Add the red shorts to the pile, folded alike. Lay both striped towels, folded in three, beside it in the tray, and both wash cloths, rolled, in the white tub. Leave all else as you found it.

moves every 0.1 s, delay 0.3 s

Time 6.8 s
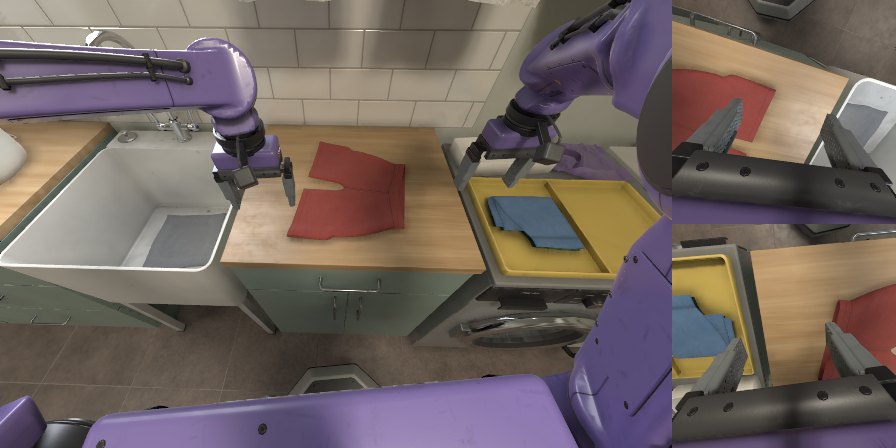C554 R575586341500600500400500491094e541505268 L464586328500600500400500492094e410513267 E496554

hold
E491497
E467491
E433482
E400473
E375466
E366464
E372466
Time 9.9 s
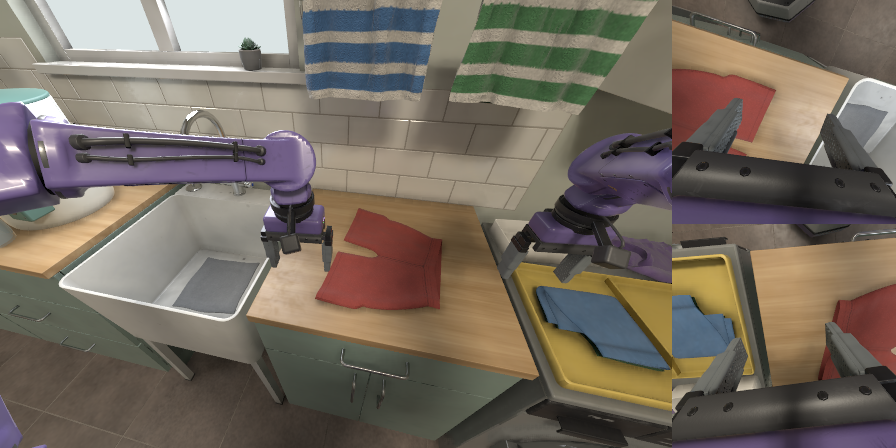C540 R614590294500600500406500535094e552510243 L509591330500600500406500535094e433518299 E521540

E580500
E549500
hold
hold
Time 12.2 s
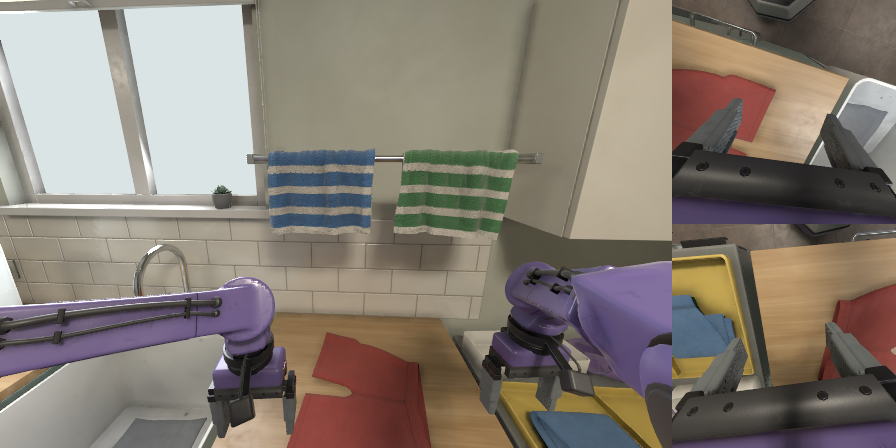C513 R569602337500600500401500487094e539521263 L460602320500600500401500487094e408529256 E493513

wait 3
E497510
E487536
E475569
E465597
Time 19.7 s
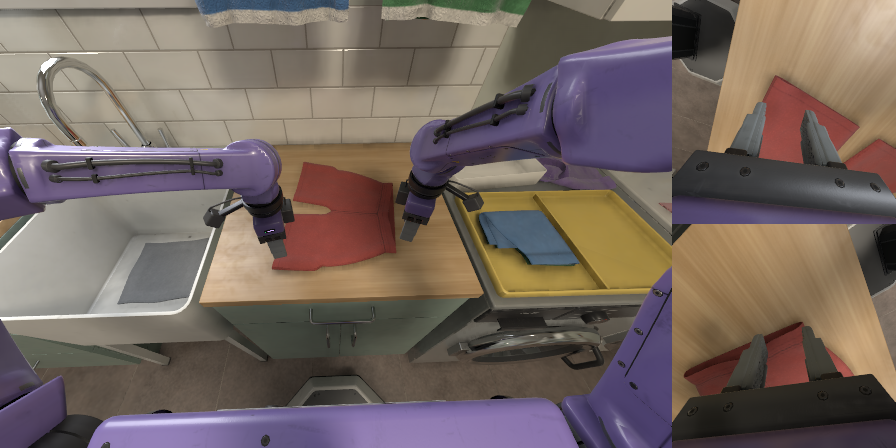C552 R539612335500600500471500404039e547506269 L467612323500600500480500598038e397535283 E498552

R485510499501487500500 L500509497500515500500
R491506499500492500500 L500505498500509500500
L500503499500504500497
L500501500500501500497
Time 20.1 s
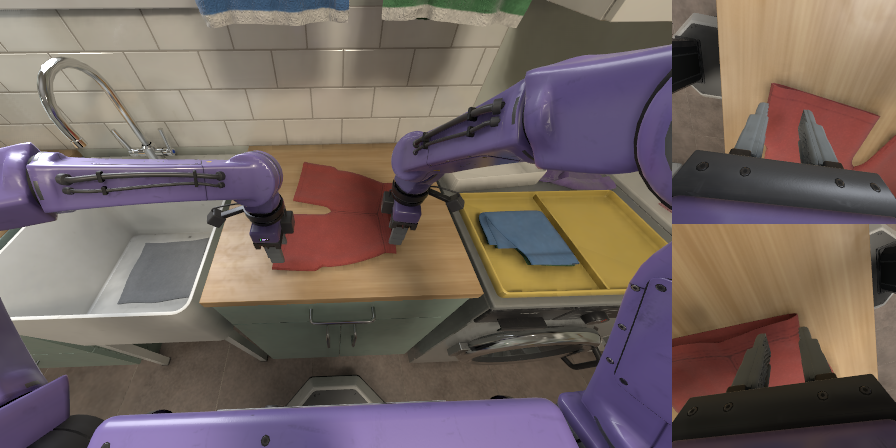C552 R533616334500600500490500400036e546507272 L467616323500600500502500600038e395539284 E498552

hold
hold
hold
hold
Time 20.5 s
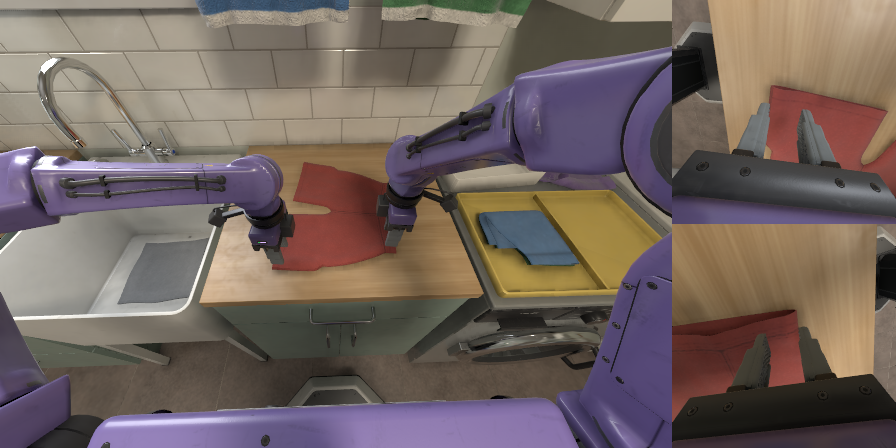C552 R532617334500600500493500400036e546508272 L467617322500600500506500600035e395540285 E498552

R500506500 L500505500
R499512500 L500512500
R499520501 L500519500
R499523501 L500523500
R499522501 L500522500
R499519501 L500519500
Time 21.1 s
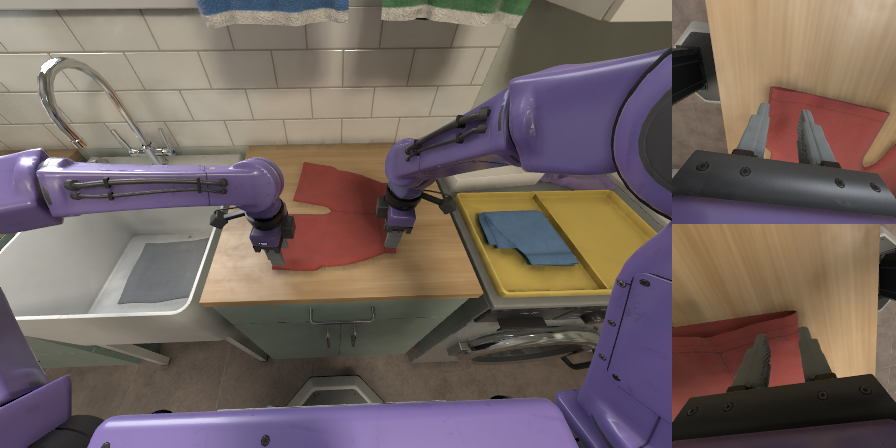C552 R532620334500600500493500400036e546509274 L467620323500600500506500600035e395541286 E498552

R499514500 L500514499
R500511500 L500511499
R500507500 L500507500e499506502
L500504500
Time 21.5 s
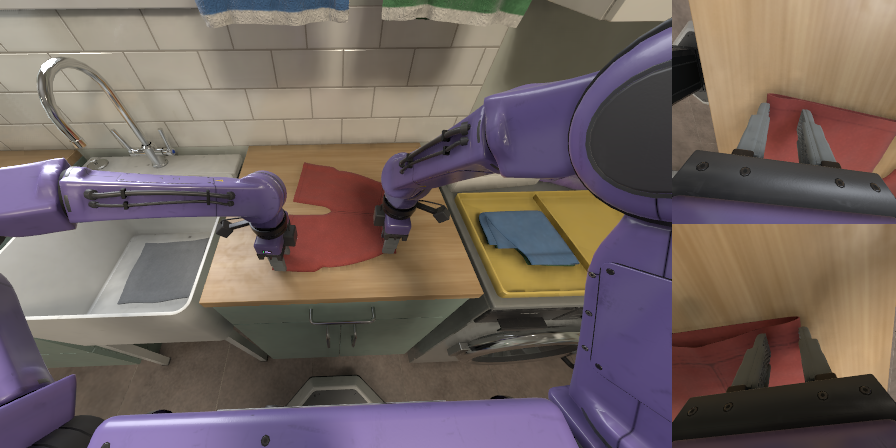C552 R531627335500600499493499400036e545512278 L467627322500600500506500600035e396543287 E498552

hold
L500502500
hold
hold
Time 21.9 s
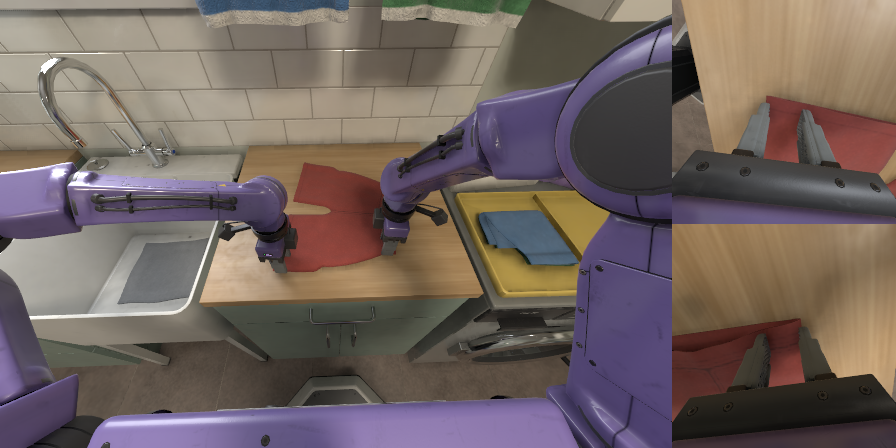C552 R531628335500600500493500400035e545512279 L466628323500600500506500600035e396545288 E498552

R500502500500500500494 L500502500500500500495
hold
hold
hold
R500502500499500500495 L500502500499500500495
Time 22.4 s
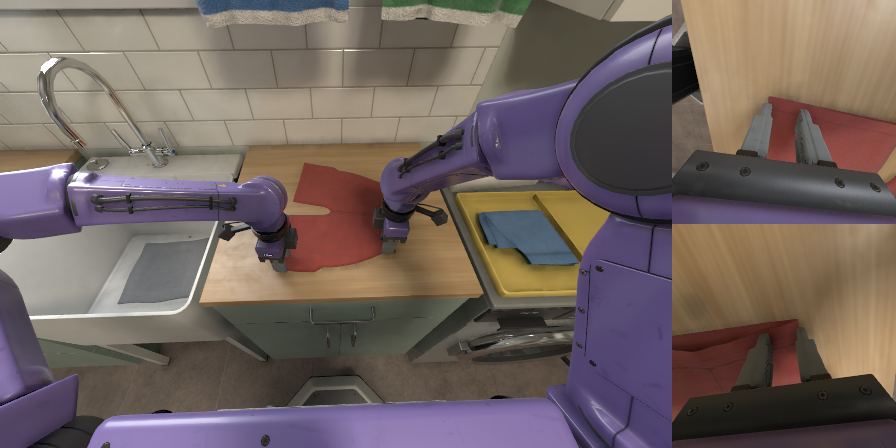C552 R531628335500600501493501400030e545512279 L466628323500600501506499600030e396545288 E498552

hold
hold
hold
R500502499500500500495 L500502500500500500494
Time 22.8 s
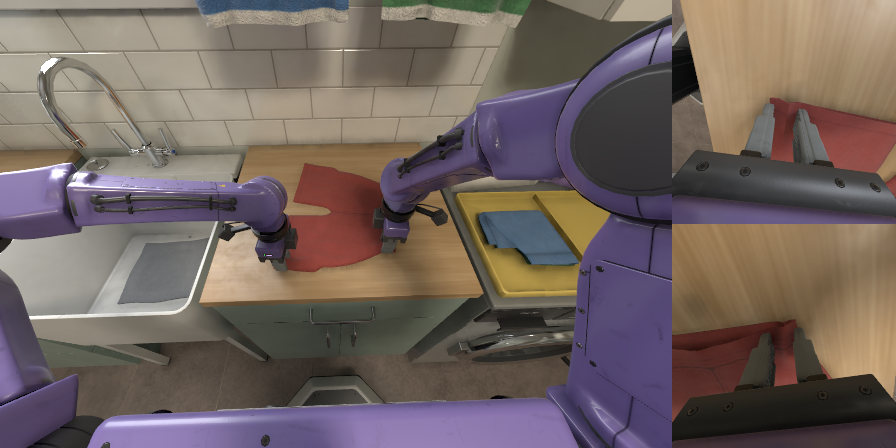C552 R531628335500600500493500400025e544512279 L466628323500600501506499600026e396545288 E498552

hold
R500502499500500500494 L500502499499500500495
L500502499499500500500
R500502500499500500492 L500502499499500500492
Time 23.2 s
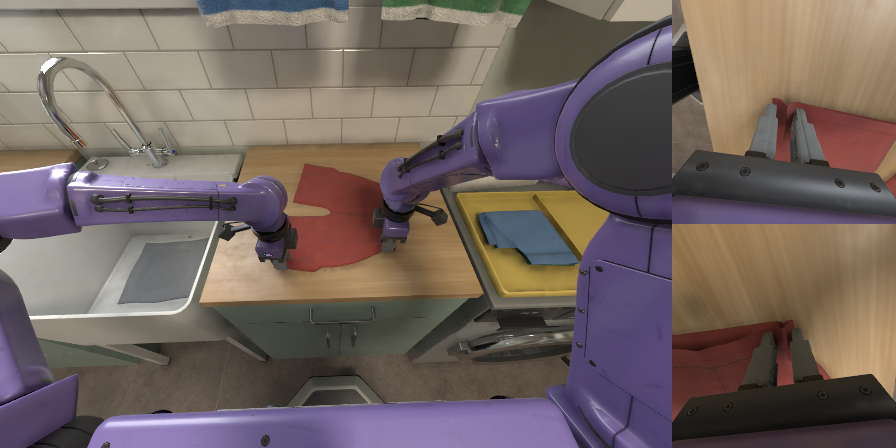C552 R531628335500600501493501400015e544512279 L467628323500600501506499600015e396544288 E498552

R500502500499500500492 L500502500500500500492
hold
hold
L499502500499500500500
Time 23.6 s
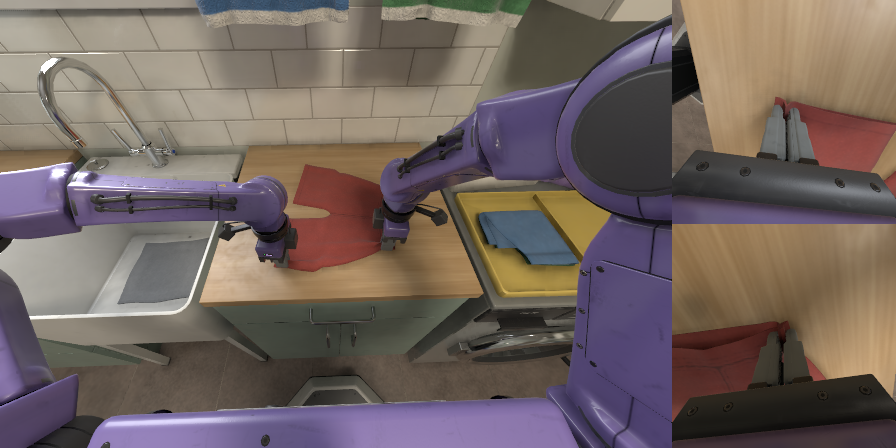C552 R531628335500600500493500400008e544512279 L467628323500600501506499600006e396544288 E498552

hold
hold
hold
hold
hold
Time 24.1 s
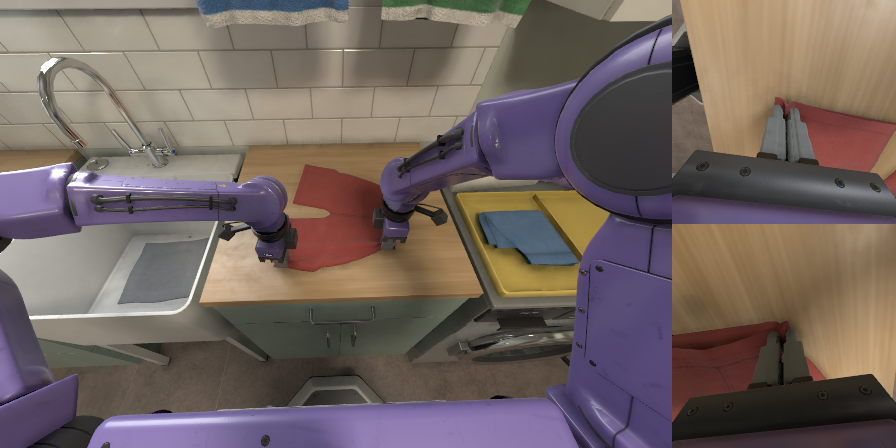C552 R531628335500600500493500400008e544512279 L466628323500600500506500600006e396545288 E498552

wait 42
R500498497 L500496497
R500494495 L499490495
R499488491 L499480491
R498482488 L499472488
R498478486 L500467486e493486487
R498478485 L500466485e493487486
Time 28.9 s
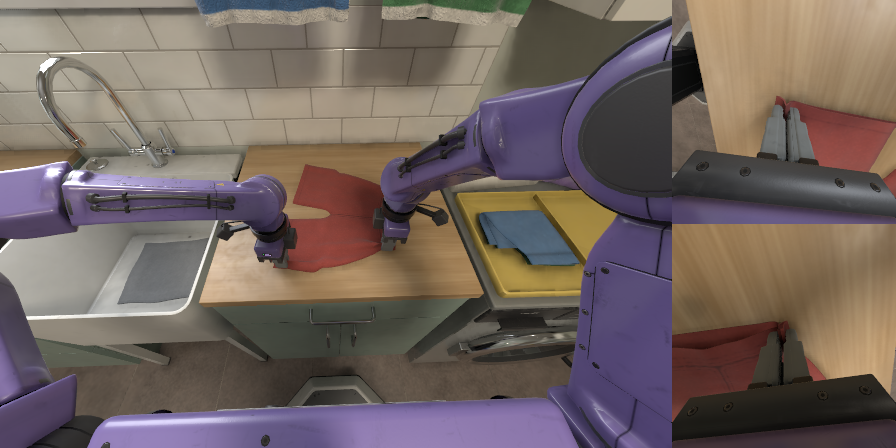C552 R531627333500600500493500400008e545511277 L466626321500600500506500600006e395543286 E498552

R498479485 L499466486
R497481486 L499467486
R497481486 L499467485
R498481485 L500467485
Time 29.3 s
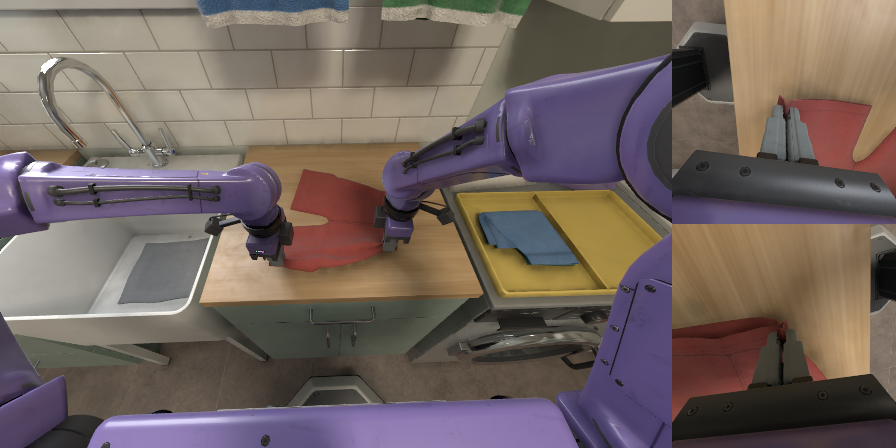C552 R530619328500600500493500400008e546507270 L466613316500600500506500600006e393538282 E498552

R498482484e511491481 L500467485
R498482484e512491482 L500467485
R497483485e514492483 L500467484
R497484485e525493488 L500468485
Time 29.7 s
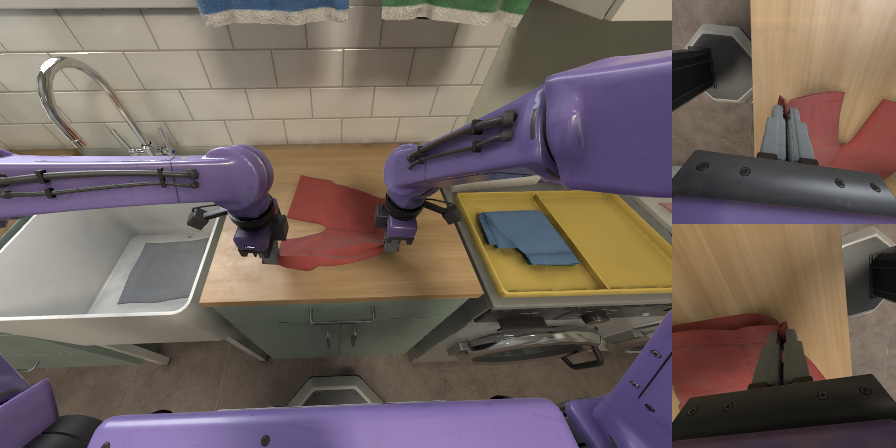C552 R529613324500600500493500400008e547503263 L466604312500600500506500600006e392533276 E498552

R497487487e533495495 L500472487
R498489489e534497499 L501477490
Re523499501 L501486494
hold
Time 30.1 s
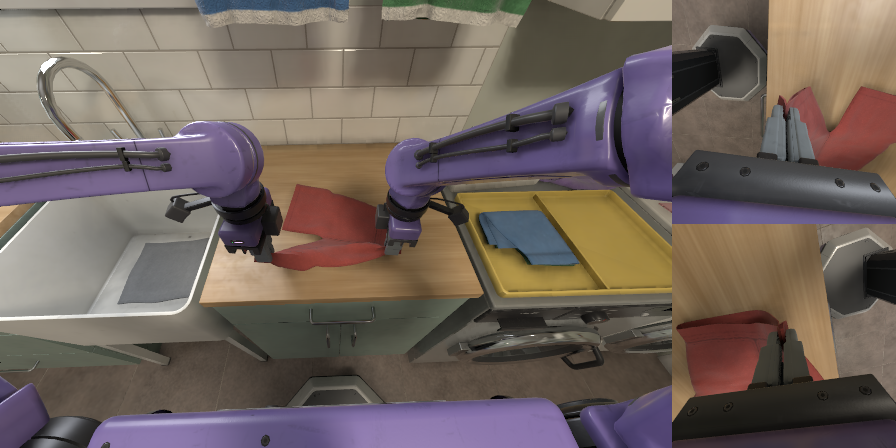C552 R529608319500600500493500400008e555501259 L466593307500600500506500600006e391529271 E498552

hold
hold
hold
hold
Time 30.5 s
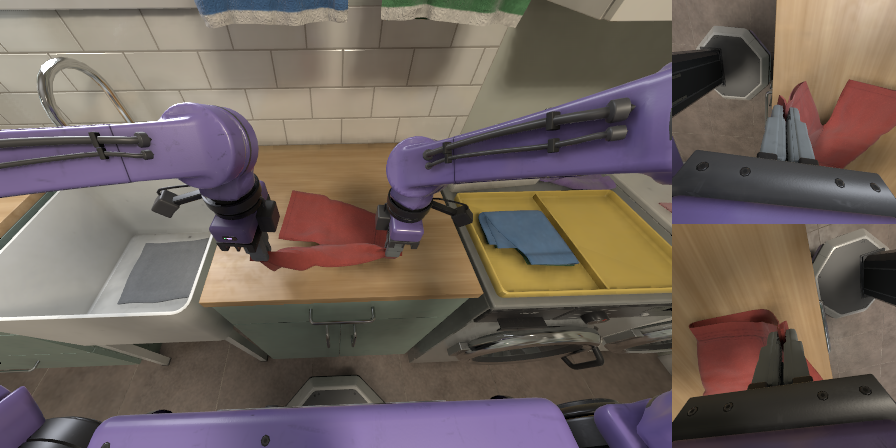C552 R528606318500600500493500400008e560501259 L466590305500600500506500600006e391528270 E498552

hold
hold
R500500502 L499500506
R499500505499500500500 L499500514
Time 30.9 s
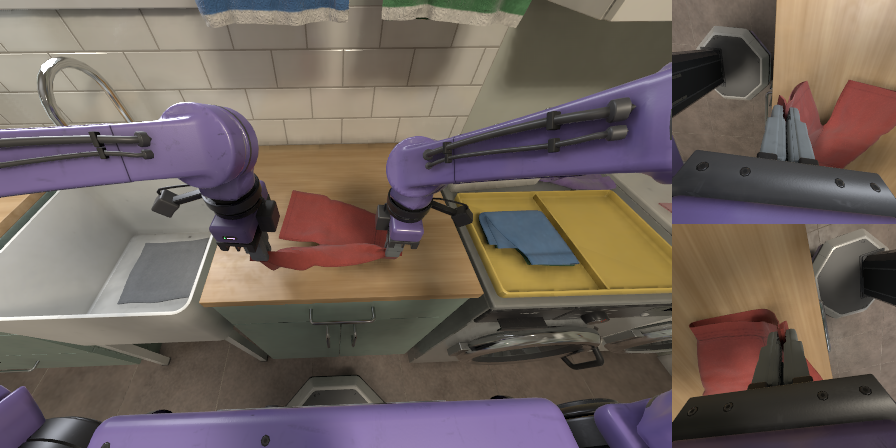C552 R528606318500600500493500400008e560501259 L466590305500600500506500600006e391528270 E498552

R499500510498500500500 L498500525499500500500e506505512
R499501514497500500500 L498501533e508505515
R499501516497499500500 L498501538498500500500e510506518
R499502516497500501500 L499502539e512505518
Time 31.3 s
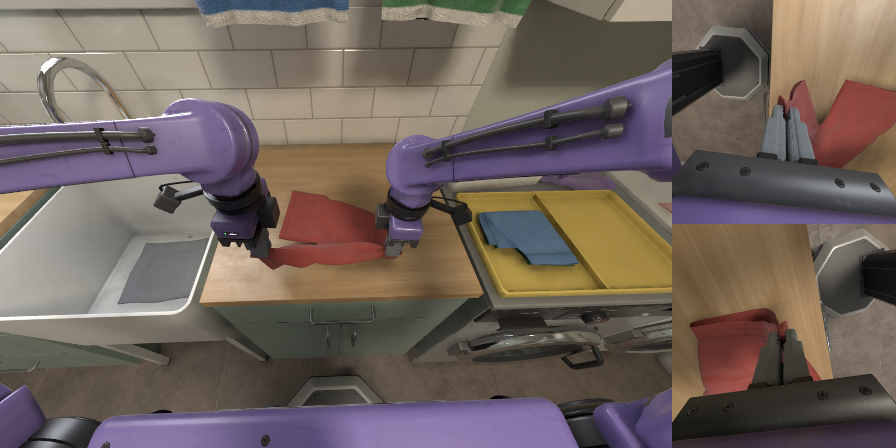C552 R528606320500600499493499400008e560501261 L466589311500600499506501600006e392528271 E498552

R499502515497500501500 L499502537499500500500
R500502515497500501500 L500503536499500500500
R500502515497500500500 L500502536499500501500
R500502516497500500500 L500503536
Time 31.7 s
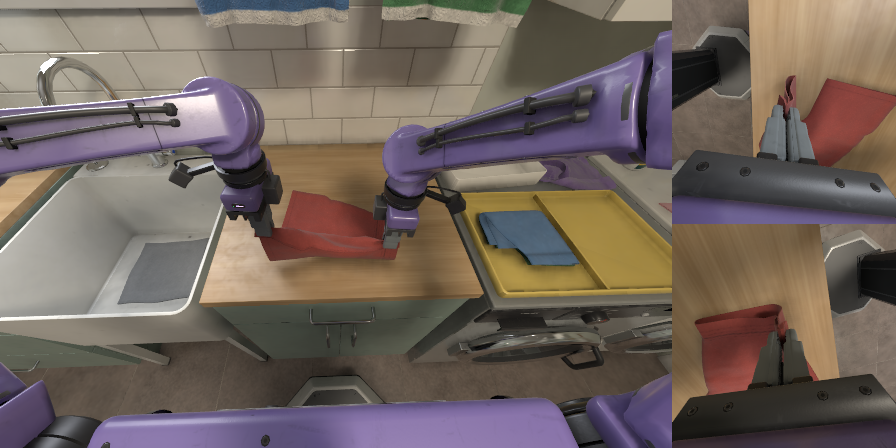C552 R528607324499600495494495400008e560503266 L465590321500600497506503600006e395530277 E498552

R500503516497500500500 L500503536499500500500
R500503516497500500500 L501504535499500500500e516509518
R500504515496500501500 L501506534498500500500
R500504515495500501500 L502508533497500500500
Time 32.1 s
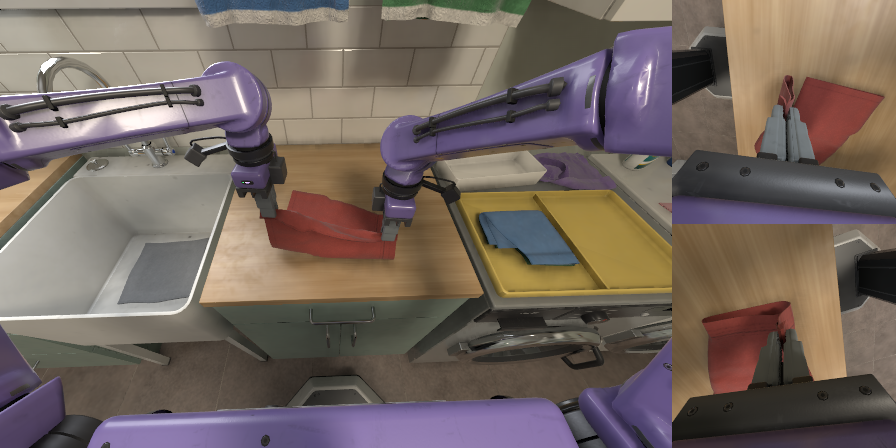C552 R528608329499600492494492401008e560506272 L465591334499600496506504600006e401531283 E498552

R501506515494500501500 L502512533497500500500
R501508515493500501500 L503515533496500500500
R502510515493500501500 L503519532496500501500
R502511515493500501500 L503522531496500501500
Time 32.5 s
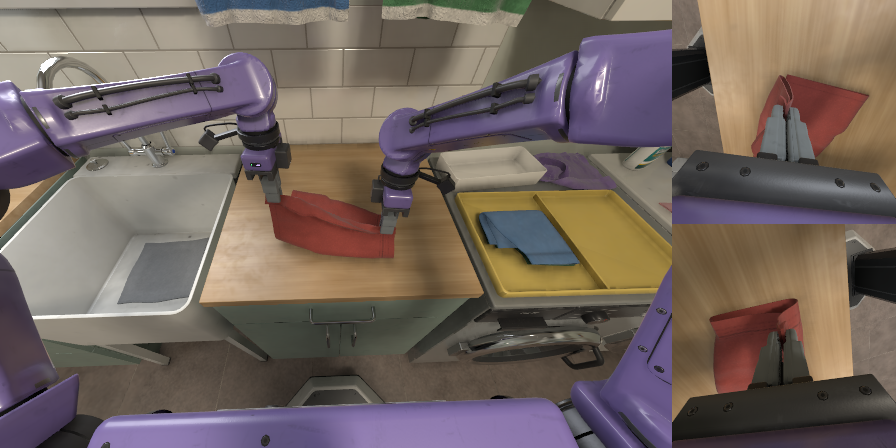C552 R528609335499599485494485401008e560510278 L466594346499600492506508599006e407534289 E498552

R502511514493500500500 L503524530497500501500
R502512513493500500500 L504525528497500500500
R501512512493500500500 L503526525497500500500e523525518
R501512511492500501500 L502527523496500500500e523527517
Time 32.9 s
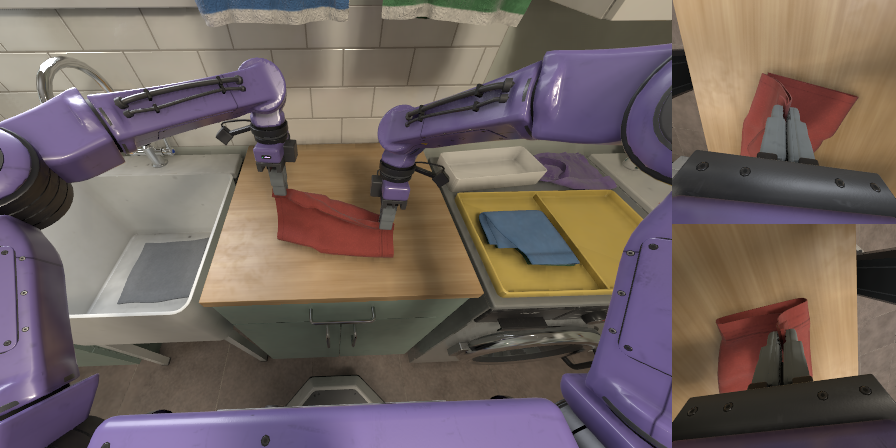C552 R528613340498597477494477403008e560515286 L467601357498599487506514599006e416539296 E498552

R501513511492500501500 L502528522
R501514510492500501500 L502530521497500501500
R501515509492500501500 L502532519497500501500
R501515508492500501500 L502532517497500501500
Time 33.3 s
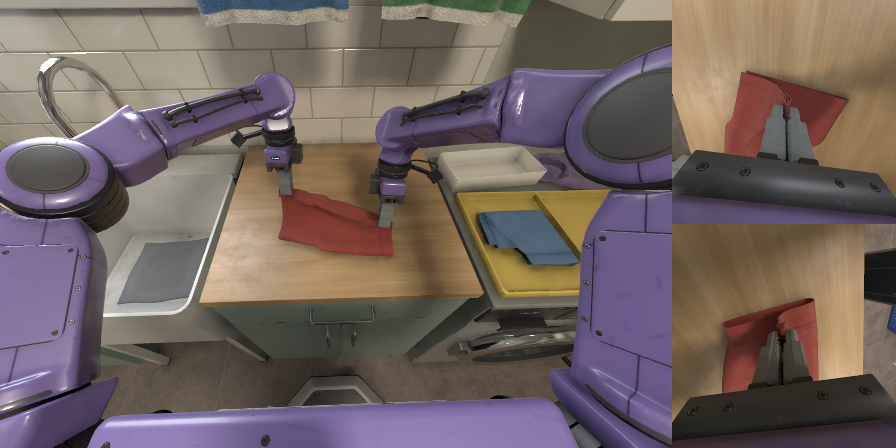C552 R528617343497595469494469405008e559522293 L468609364498598482506518598006e424548302 E498552

R501514507493500501500 L501529513497500500500
R501512505495500500500 L501523510
L500515506
R500503501499500500500
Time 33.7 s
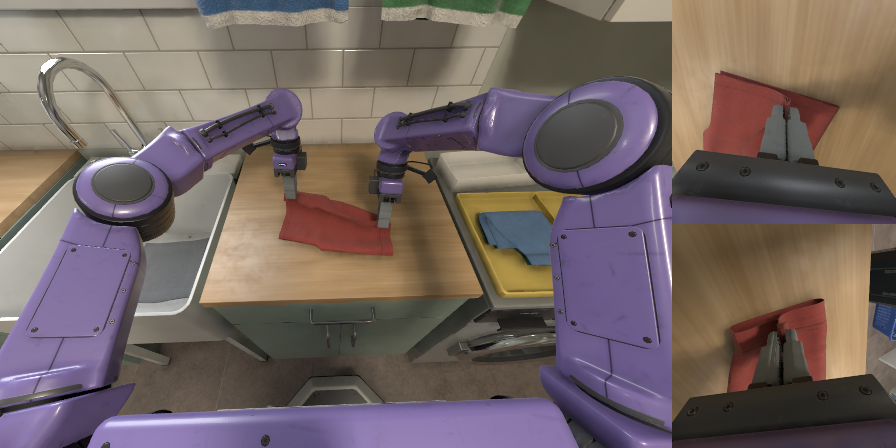C552 R529622346496592461494460408008e558531300 L468620369498598479506522597006e433558306 E498552

hold
hold
hold
R500500500500500500513 L500500500500500500515
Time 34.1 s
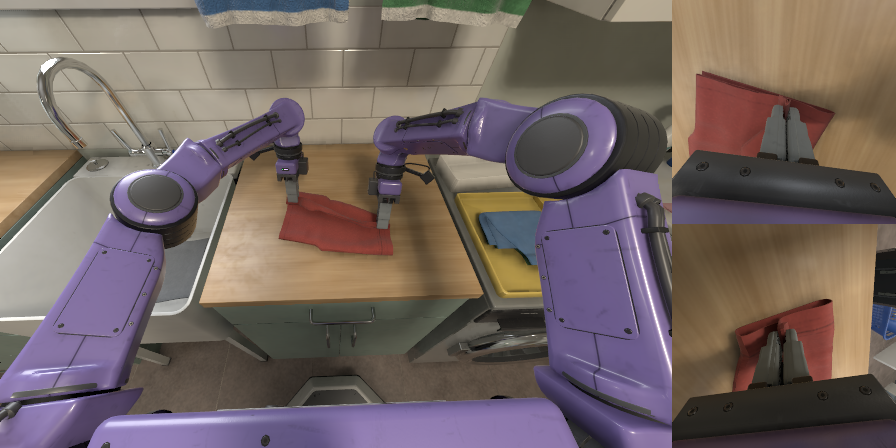C552 R529624347496591458494458409008e558533301 L468624371498597478506522597006e437561306 E498552

hold
R500500499
hold
R500500500500500500513 L500499500500500500513
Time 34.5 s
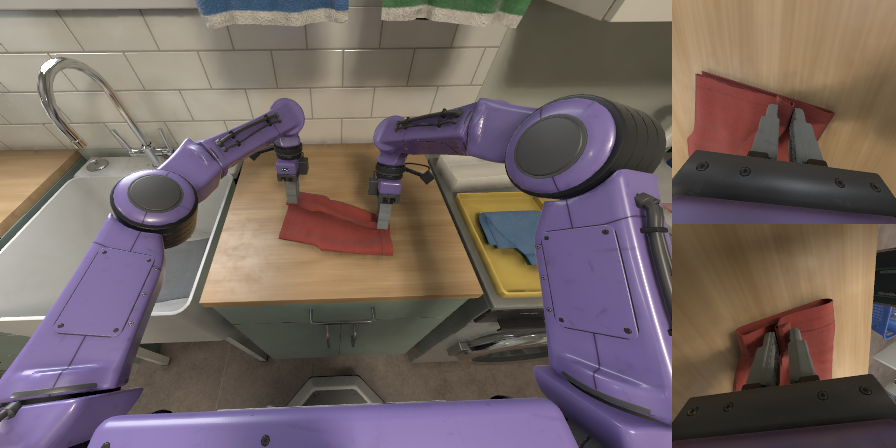C552 R529624347496591458494458409021e558533301 L468624371498597478506522597021e436561306 E498552

hold
R500500500
hold
R500500499500499500511 L500500500500500500511
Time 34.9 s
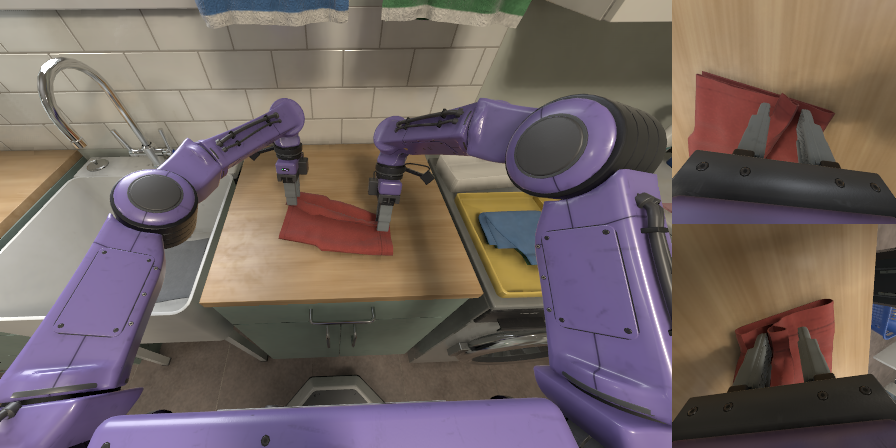C552 R529624347496591458494458409034e558533301 L468623371498597478506522597034e436561306 E498552

hold
hold
hold
hold
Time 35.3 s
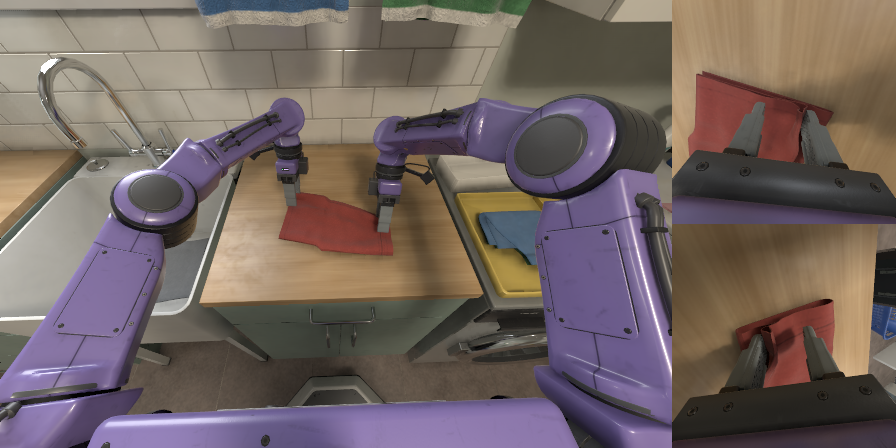C552 R529624347496591458495458409045e558533301 L468623371498597478506522597045e437561306 E498552

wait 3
R501499507503500500500 L501500506503500500500
R501499514507500499500 L501499513506500500500
R502497521513500499500 L502497520510500499500
R502495523516501498500 L502494523512499499500
R502490519518504498500 L502491520513497499500
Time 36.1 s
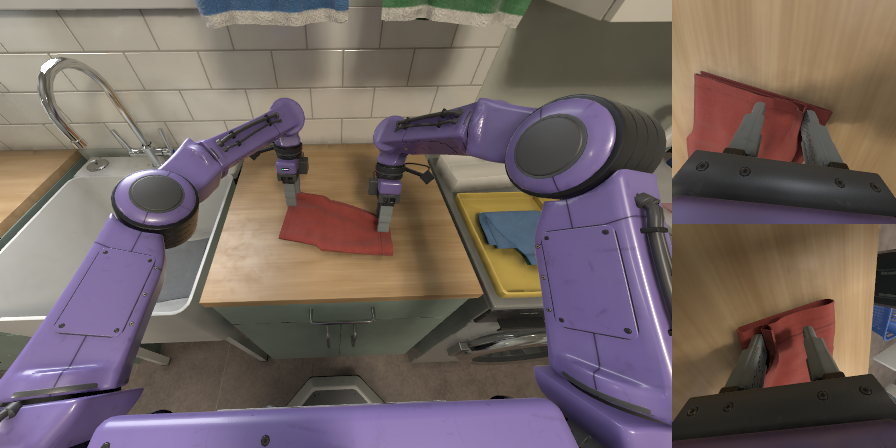C552 R529623349496592461495461408045e558533301 L468623373498598480506520598045e437561306 E498552

R501485513517508497500 L501486513513495499500
R501478505515512497500 L501479506511492499500
R500472500514516497500 L500472502510490499500e477476493
R500469497513518497500 L500468500509488499500
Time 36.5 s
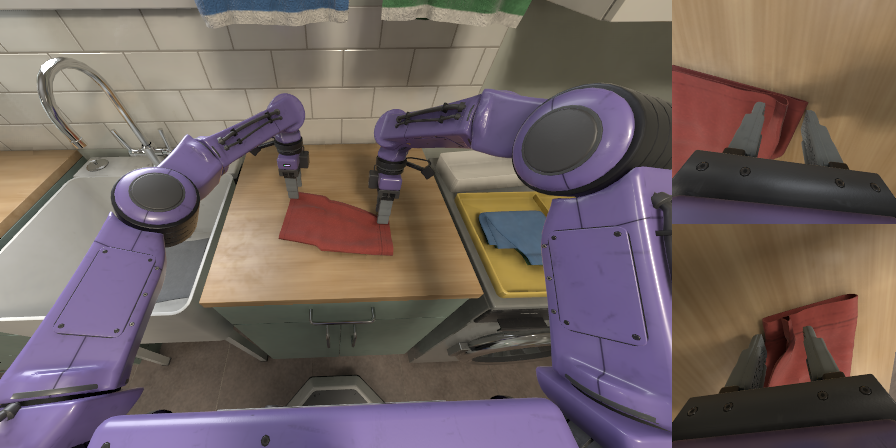C552 R530620356498598481489480403045e557528297 L469620379499600495503505600045e436559306 E498552

R500472496512519497500 L500468499508487499500
R500480495509520497500 L500472498506487499500
R500489495506521498503 L499478496504487499500
R500496494503522499500 L496483493501486499500
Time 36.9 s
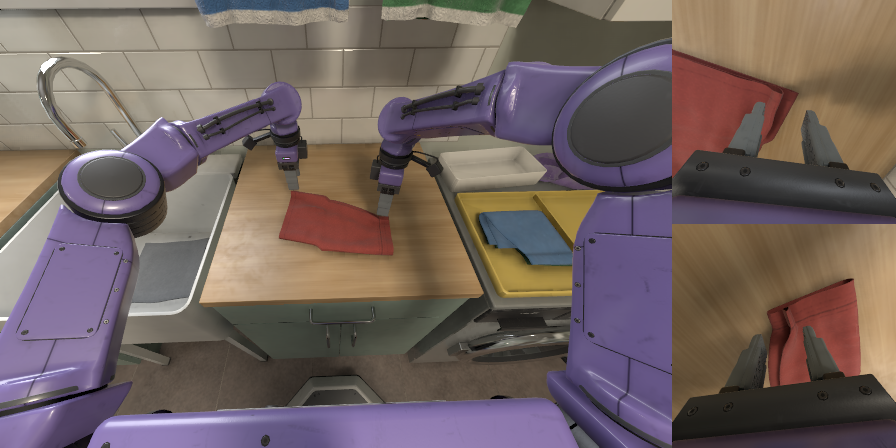C552 R530610355499600496469496405045e555517288 L469610380500600506489494599045e429550304 E498552

R500499494501522499500 L493485490499485499500
R500500493500522499500 L491486485498485499500
R499500493500523500503 L488486482498485500500
R500500492500523500500 L485487477498486500500
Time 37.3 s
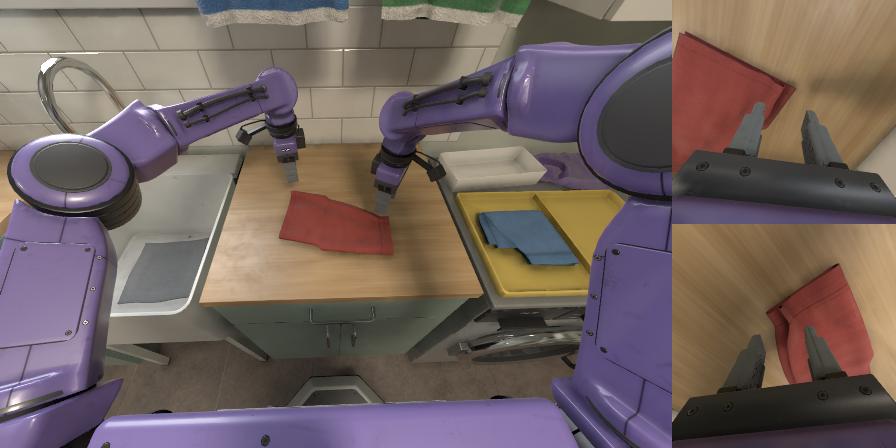C552 R530609353500600500446500416048e551513283 L468604377500600507473493596045e426544301 E498552

R500500492500523500500 L482487475498486500500
R500501492500523500500 L480487471498486499500e470482481
R500501492500523500503 L478488468498485499500e468483479
R500501493500523500500 L475489465498485499500
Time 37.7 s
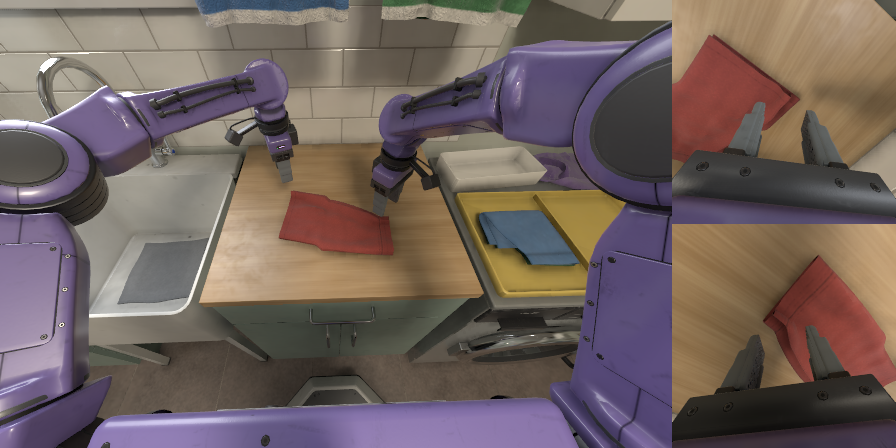C552 R530609351500600500426500433051e548512280 L463600370499600506458494590045e420538297 E498552

R500502492500522500500e497497495 L473490462498485500500
R500502492500522500500e499497495 L470492459498486500500
R500502492500523500504e501497496 L469492456498486500500
R501503491500523500500 L466493453498486500500
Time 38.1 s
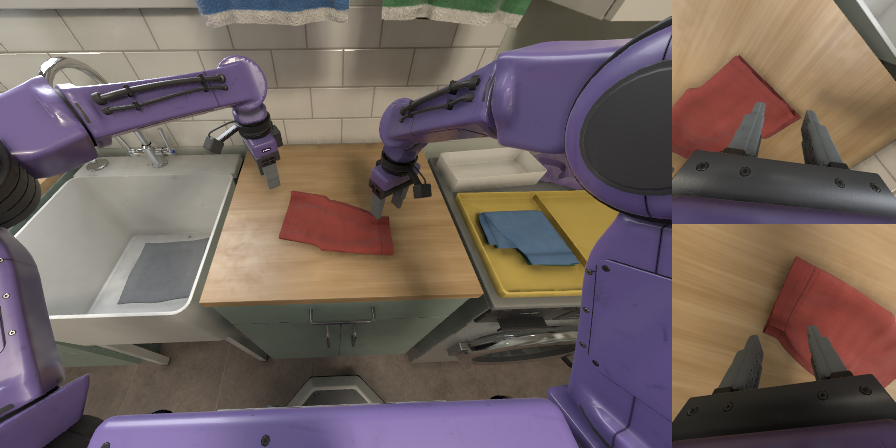C552 R530609348500600500413500451054e545511278 L456597360500600504444496583045e409532289 E498552

R500503491500523500500e499498496 L464494451498485500500
R500504491500522500500e502497496 L462496449497485499500
R500504492500522500500e504498497 L462497448497485499500
R501504493500519500500 L467498453497488500500
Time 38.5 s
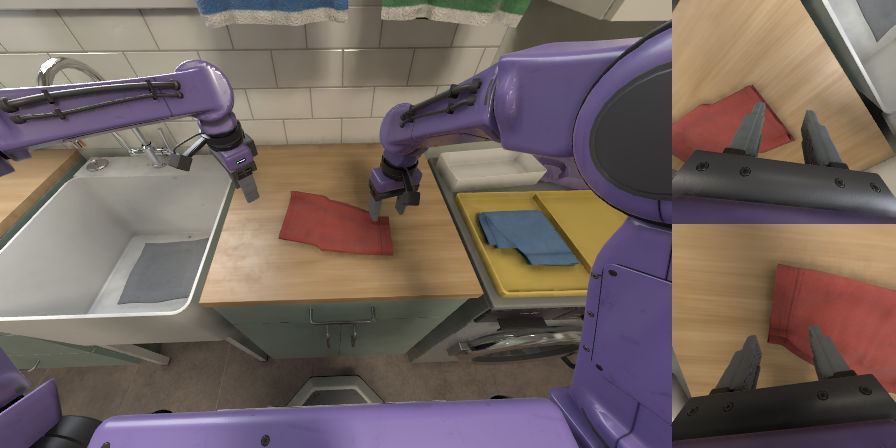C552 R530610346500600500403500476058e544510276 L445594345499600503432497573045e396528276 E498552

R501504494500515500503 L473499461498490500500
R501502496500510500500 L483499476
L491500488
hold
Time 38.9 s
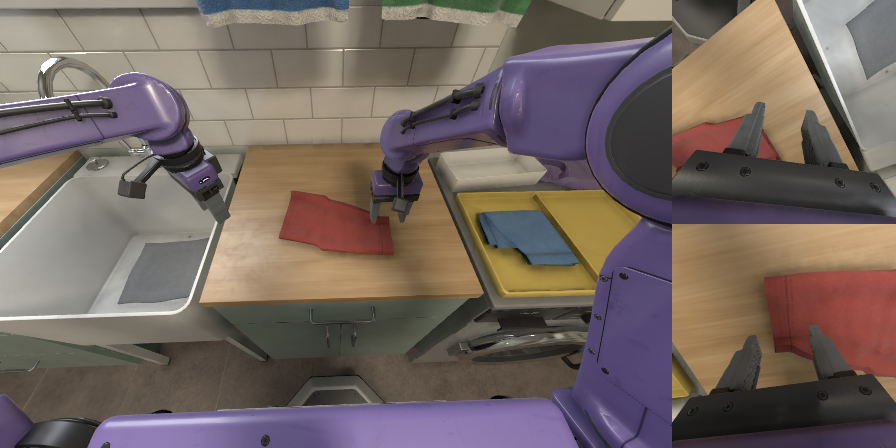C552 R530611343500600500400500499061e545510275 L434593330500600501421499562045e385529262 E498552

hold
hold
hold
hold
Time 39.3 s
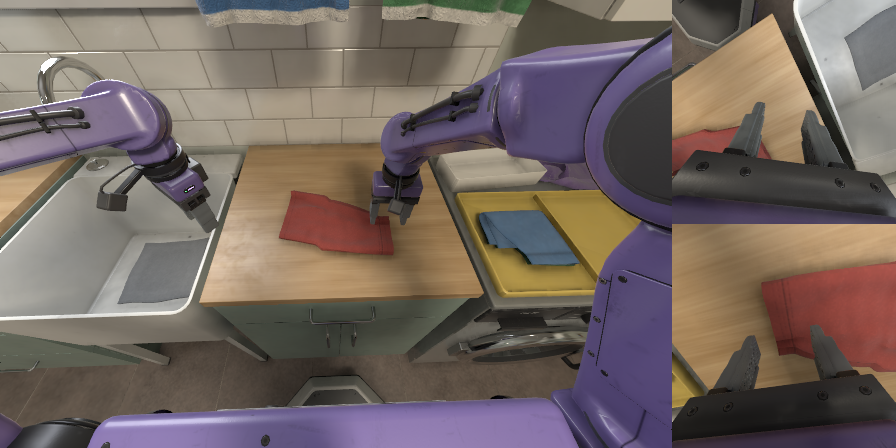C552 R530612343500600500400500503061e544509274 L432593326500600500420500560045e383529259 E498552

hold
hold
R498508502500500501492
R495515503500501500478e501506511
R492524504500503500500
